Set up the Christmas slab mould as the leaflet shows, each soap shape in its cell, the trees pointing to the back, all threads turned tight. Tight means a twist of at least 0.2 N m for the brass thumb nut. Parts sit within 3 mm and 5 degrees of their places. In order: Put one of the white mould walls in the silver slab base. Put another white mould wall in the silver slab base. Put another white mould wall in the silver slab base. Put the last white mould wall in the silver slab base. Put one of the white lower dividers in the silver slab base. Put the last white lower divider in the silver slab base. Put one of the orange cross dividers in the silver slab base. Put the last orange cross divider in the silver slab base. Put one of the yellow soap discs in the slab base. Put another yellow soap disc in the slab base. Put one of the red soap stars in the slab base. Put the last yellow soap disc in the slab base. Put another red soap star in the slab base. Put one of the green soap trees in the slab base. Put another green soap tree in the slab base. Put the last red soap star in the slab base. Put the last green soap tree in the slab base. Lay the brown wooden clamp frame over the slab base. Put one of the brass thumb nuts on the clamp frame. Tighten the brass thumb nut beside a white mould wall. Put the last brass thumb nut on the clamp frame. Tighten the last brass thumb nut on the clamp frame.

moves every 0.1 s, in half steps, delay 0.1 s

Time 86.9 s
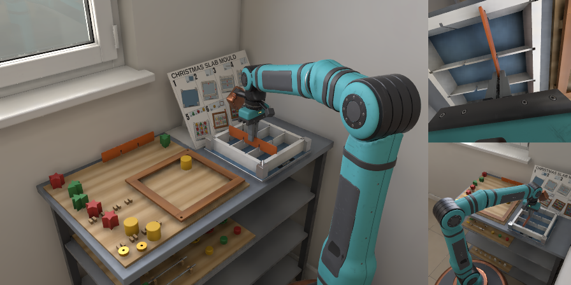C530 R534671547500600500429499429003

R501512498
R501512498
R501512498
R501512498
R501512498
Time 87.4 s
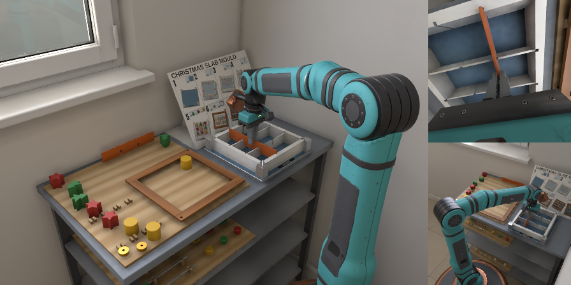C530 R534674547500600500429499429003

R501512498
R501512498
R501512498
R501512498
R501512498
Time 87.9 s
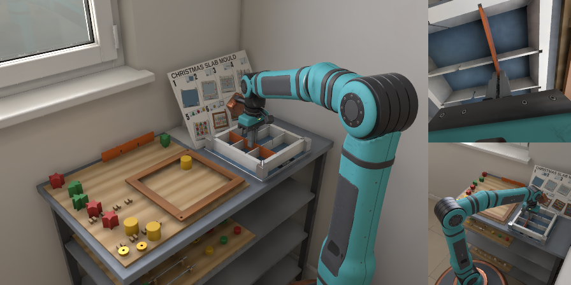C530 R534677547500600500429499429003

hold
hold
R501498498
hold
hold
hold
hold
hold
hold
hold
R501500498
R501504498
R501508498
R501510498
hold
hold
R501498498
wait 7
R501496498500500500513
hold
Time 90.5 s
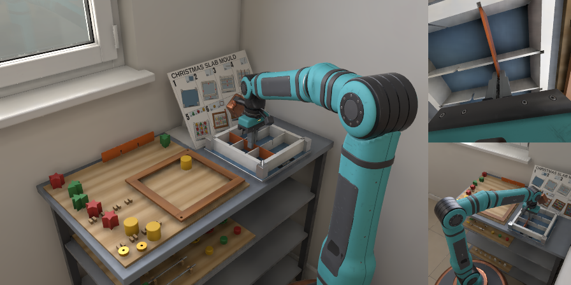C530 R534678547499600500429499429003

hold
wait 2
R499492497
R499480497
R501462498
R501444498
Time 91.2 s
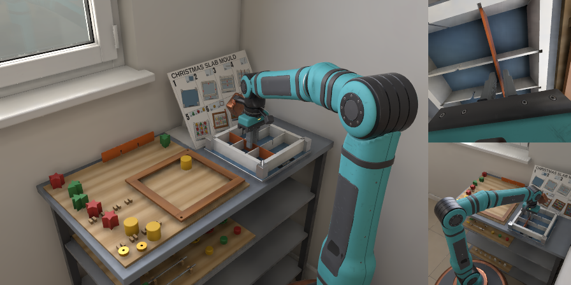C530 R534676547500600500429499429016

R492436497502498501500
R478434497502496501510
R447442495503486502500
R411454495505472503500
R376470493510456507500
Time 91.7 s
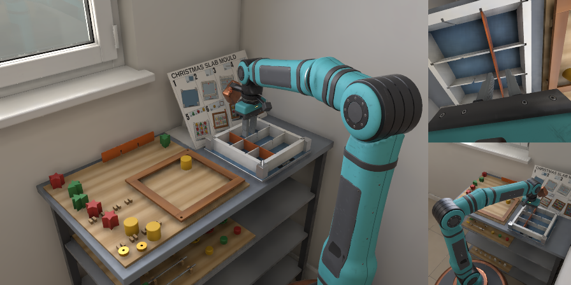C530 R529664547499600501433500426026

R356480493513444509500
R348490492515436510500
R344496494518428510500
R342500493520424509500
R342500493523420509500
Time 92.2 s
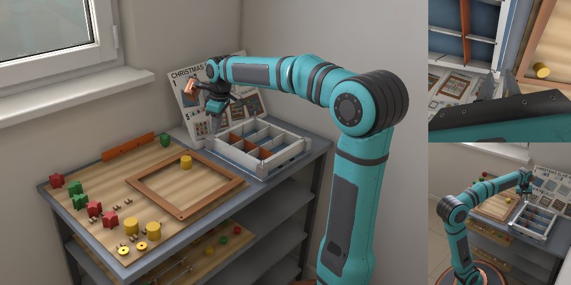C530 R498661546492599509470506405026

R342500493526418508500
R342500493528418505500
R342500493529420503500
R342500493530424502500
R342502493529430500500
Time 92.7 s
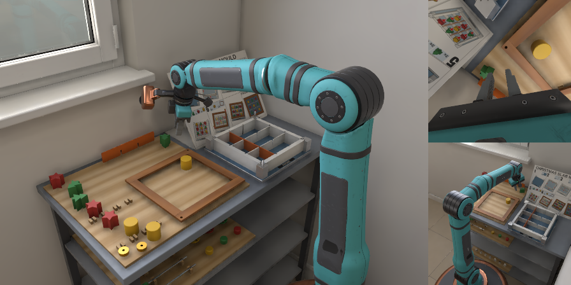C530 R465662545481596519528524407026

R344504494529436500500
R354506497524446500500
R373510498522456500500
R402512498514470500500
R430514500510482500500
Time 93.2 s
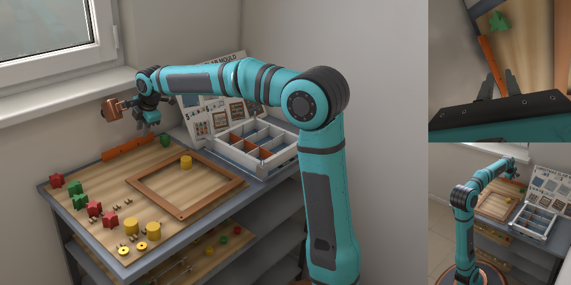C530 R434663544472592527562539432026

R460512502504490501500
R482506502
hold
hold
R498502499
R494518505
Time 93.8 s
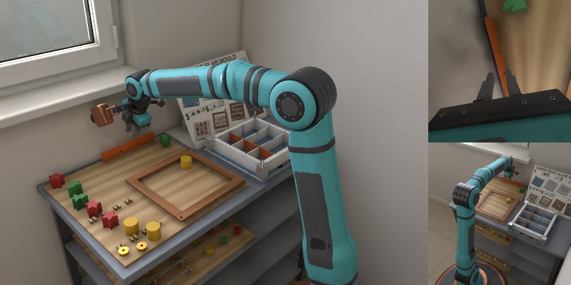C530 R427665545470591528567541437026

R488540511
R481560516
R478566519
R481558516
R485546514503500499500
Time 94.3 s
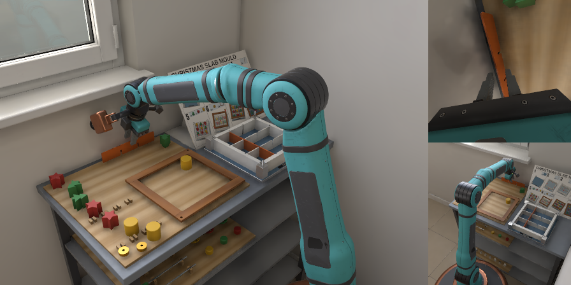C530 R424674547470591527567541437026

R493524507
hold
hold
R502498497500500500474
hold
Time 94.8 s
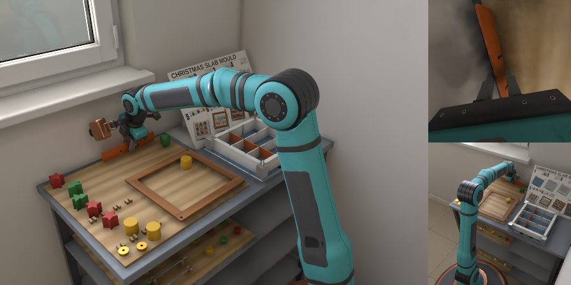C530 R422681549470591528567541438026

R501498498
hold
hold
hold
R508476491
R519454484499502502500
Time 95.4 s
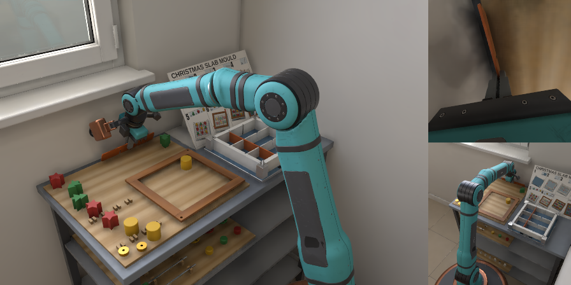C530 R422681549471591528567541438003

R545424470496508502500
R572406459492514502500
R605404453487524501500
R629416450484534501500
R647436453480542501500
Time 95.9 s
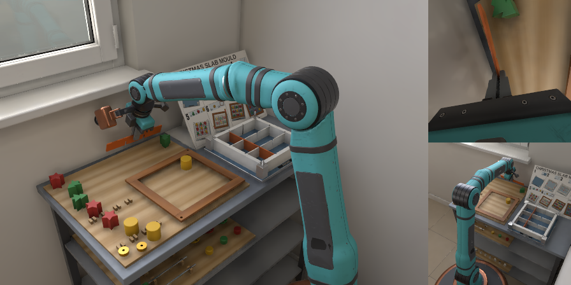C530 R432667544471592527562539432003

R657454452477548501500
R662466456476554500500
R666476456476558500500
R667480462477562499500
R669484466475562497500
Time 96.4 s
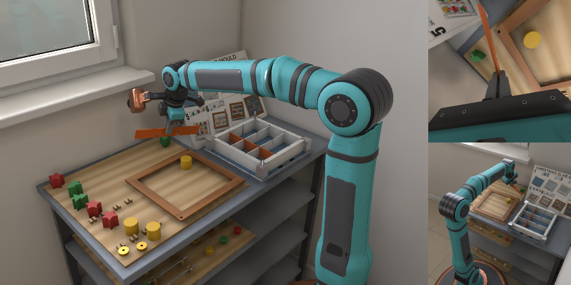C530 R464657534478595521533527409003

R670484479476564496500
R670482489476566496500
R670480508479566495500
R667478522480566494500
R661478548482564490500
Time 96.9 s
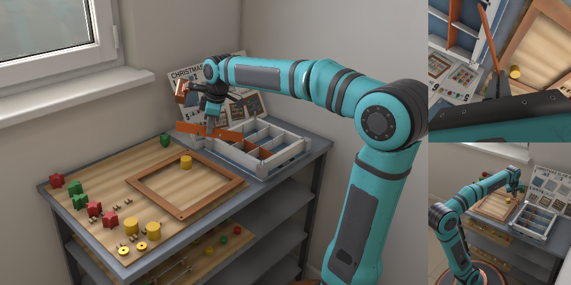C530 R500653530487598512487510401003

R652478568484562489500
R639482591485558490500
R628490603488552489500
R614510603490544490500
R599532592492538490500
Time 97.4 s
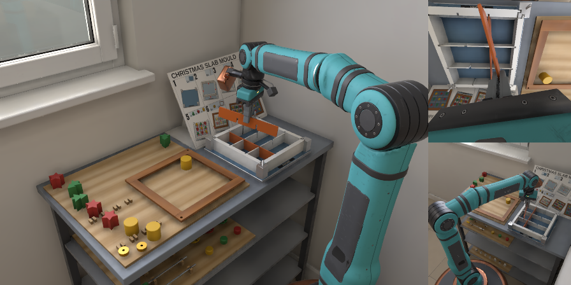C530 R531649545495600503446500416003

R575558571496530492500
R554576549497522493500
R532574527
R516562511
R507536505
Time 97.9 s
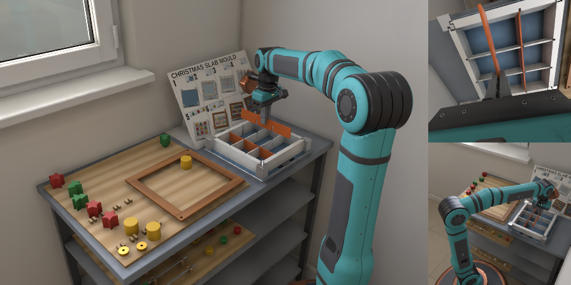C530 R546661559500600499430500429003

hold
hold
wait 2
R499498497
R498504499500502500500
R498508499
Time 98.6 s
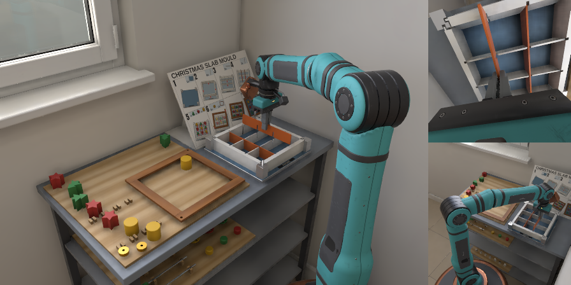C530 R547666560501600499429500429003

R501512498
R501510498
R502510497502500501500
R501512498
R501512498
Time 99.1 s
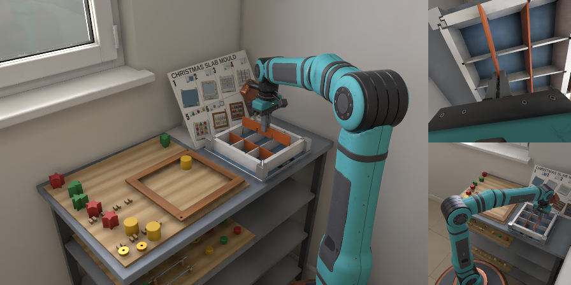C530 R547669560501600499429500430003

R501514498
R501512498
R499512497
R499512497
R501512498
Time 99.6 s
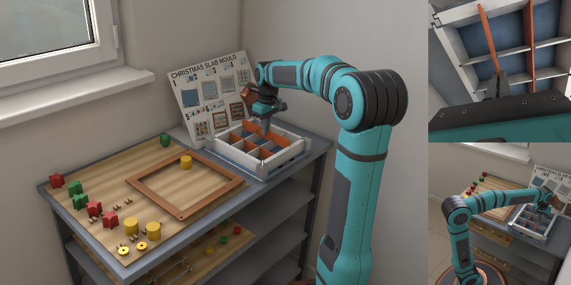C530 R547672560500600500429500430003

R501512498
R501512498
R501512498
R501512498
R501512498
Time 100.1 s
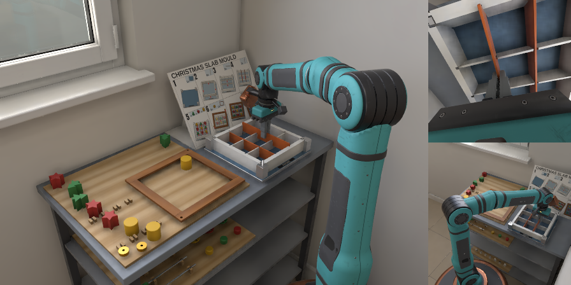C530 R547675560500600500429500430003

R499512497
R499512497
R501512498
R501508498
R501504498
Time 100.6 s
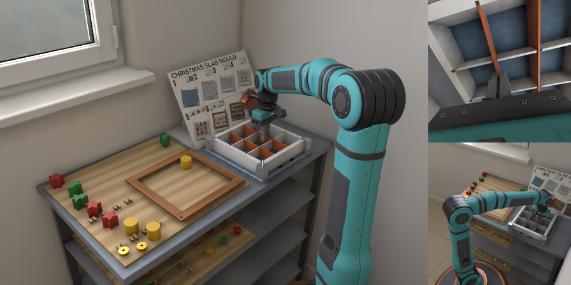C530 R547678560501600500429500430003

hold
hold
R501496498
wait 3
R501498498500500500513
hold
hold
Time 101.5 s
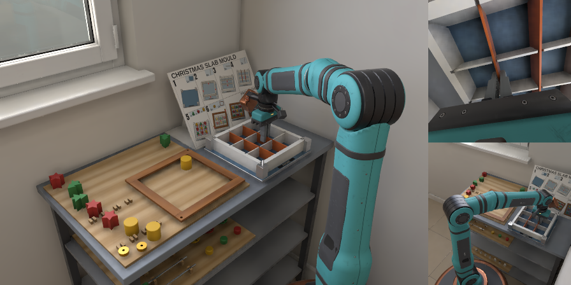C530 R547679560501600500429500430015

hold
R499490497
R499474497
R499456497
R501440498
R498432496
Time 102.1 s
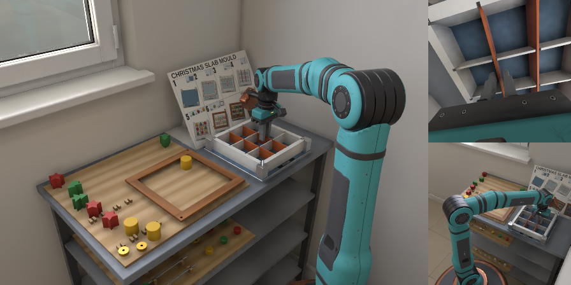C530 R547676560501600499429500430016

R488428489
R464432478500496500536
R431444460500490500500
R399460445500486500500
R378476433499480502500
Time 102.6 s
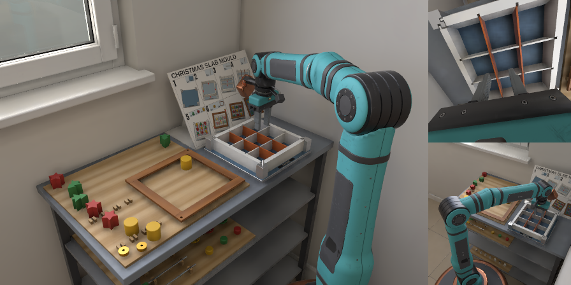C530 R542662558501600500430500428050

R369488426501478503500
R365498424501474503500
R362506422502472501500
R362510425499472502500
R362512425499472502500
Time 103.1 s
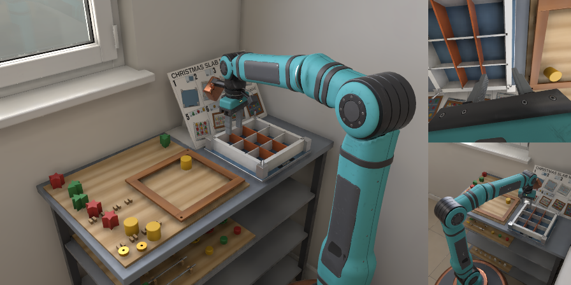C530 R514660543501600500443501418052

R364514426499474502500
R369516426499478502500
R383520434499482502500
R405524447499488502500
R434528462501492503500
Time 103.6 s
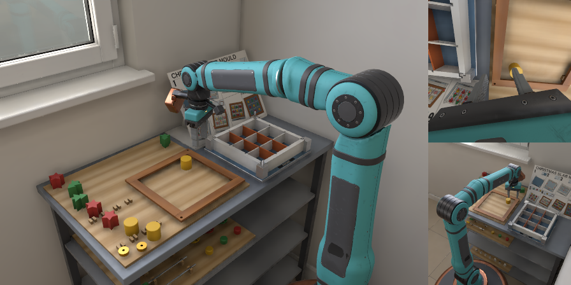C530 R486663528501600500459501409052

R460524477
hold
hold
R499500497
hold
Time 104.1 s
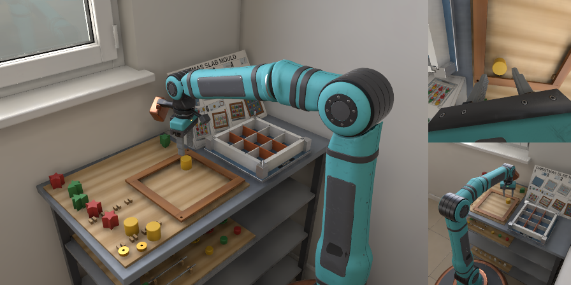C530 R477668523500600500462500407052

hold
hold
R503526499
R503552499500502500500
R503568499
R501560498500502500487
